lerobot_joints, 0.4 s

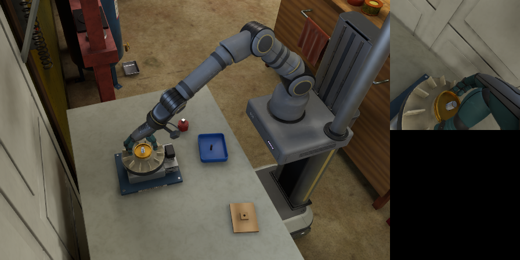R joints 10 39 21 82 -40 30 41, 636 49 118, 0 2 -100, 99 -13 0, 66, tips 13 -1 105, 18 79 105, 3 78 105. Torso joints 576. Base. Camera 747 733 1011, -26 -60 -76, -94 34 4
{"j1.pos": 9.6, "j2.pos": 38.5, "j3.pos": 21.5, "j4.pos": 82.0, "j5.pos": -40.0, "j6.pos": 29.6, "j7.pos": 40.6, "grip.pos": 82, "thumb_x.pos": 12.7, "thumb_y.pos": -0.6, "thumb_z.pos": 104.6, "index_x.pos": 17.9, "index_y.pos": 78.5, "index_z.pos": 105.5, "middle_x.pos": 2.8, "middle_y.pos": 77.9, "middle_z.pos": 105.0, "t1.pos": 576.2, "forward.pos": 0.0, "left.pos": 0.0, "turn_left.pos": 0.0}

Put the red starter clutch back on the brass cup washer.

{"j1.pos": 12.0, "j2.pos": 36.5, "j3.pos": 24.5, "j4.pos": 81.8, "j5.pos": -39.5, "j6.pos": 32.4, "j7.pos": 39.3, "grip.pos": 81, "thumb_x.pos": 12.8, "thumb_y.pos": 0.9, "thumb_z.pos": 104.6, "index_x.pos": 17.9, "index_y.pos": 77.7, "index_z.pos": 105.4, "middle_x.pos": 3.8, "middle_y.pos": 77.2, "middle_z.pos": 105.0, "t1.pos": 577.4, "forward.pos": 0.0, "left.pos": -0.2, "turn_left.pos": 0.0}
